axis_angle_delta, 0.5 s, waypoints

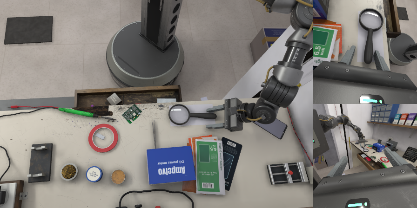R 474 -67 298, -16 98 -7, 94 17 30, 110. L 350 614 17, 37 -55 -74, -83 -56 0, 56. Camera 721 577 849, -31 -18 -93, -64 76 7

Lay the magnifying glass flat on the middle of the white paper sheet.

right position: 0.0 0.0 0.0
left position: -0.7 0.8 3.0; rotation: 0.18 -0.37 0.91 0.3; gripper: 5.6
